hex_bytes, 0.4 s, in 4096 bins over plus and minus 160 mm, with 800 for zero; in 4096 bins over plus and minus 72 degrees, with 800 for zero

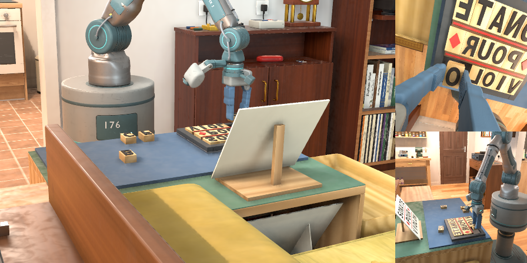R 120 448 1753, 0 100 0, -90 0 -45, 33. Base. Camera 515, 1 28 96, 100 -2 0

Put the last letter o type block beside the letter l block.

83380287C800800800BF0800800800
